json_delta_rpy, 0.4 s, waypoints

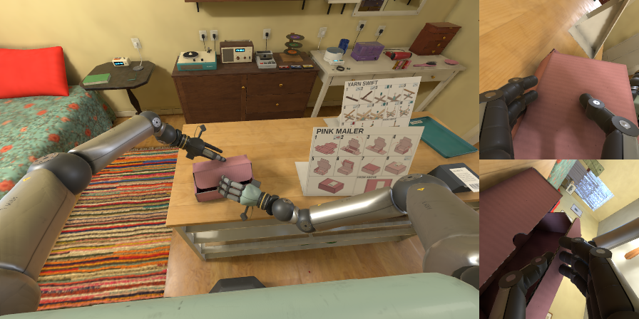R 490 23 949, 53 85 -3, -59 40 70, 4, tips 0 -15 145, 23 9 148, 0 7 147, -23 5 146. L 633 40 936, -7 -82 -57, -77 -32 55, 60, tips 0 39 145, 23 -38 147, 0 -38 147, -23 -56 146. Base. Head -5 50. Camera 128 -6 1526, 63 -5 -77, -8 -100 0

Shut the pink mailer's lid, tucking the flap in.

{"right": {"position": {"x": 3.4, "y": -8.6, "z": -6.7}, "rotation": {"roll": -3.9, "pitch": 14.6, "yaw": -0.3}, "grip": 0.07, "thumb": {"thumb_x": 0.0, "thumb_y": -4.2, "thumb_z": -1.2}, "index": {"index_x": 0.0, "index_y": 7.1, "index_z": -0.4}, "middle": {"middle_x": 0.0, "middle_y": 4.6, "middle_z": -1.5}, "ring": {"ring_x": 0.0, "ring_y": 0.8, "ring_z": -2.6}}, "left": {"position": {"x": -4.2, "y": -0.6, "z": -2.5}, "rotation": {"roll": 0.4, "pitch": 0.3, "yaw": -0.1}, "grip": 0.50, "thumb": {"thumb_x": 0.0, "thumb_y": 1.0, "thumb_z": 0.0}, "index": {"index_x": 0.0, "index_y": -0.7, "index_z": 0.0}, "middle": {"middle_x": 0.0, "middle_y": -0.7, "middle_z": 0.0}, "ring": {"ring_x": 0.0, "ring_y": 6.8, "ring_z": 0.5}}, "base": {"forward": 0.0, "left": -0.1, "turn_left": 0.0}}
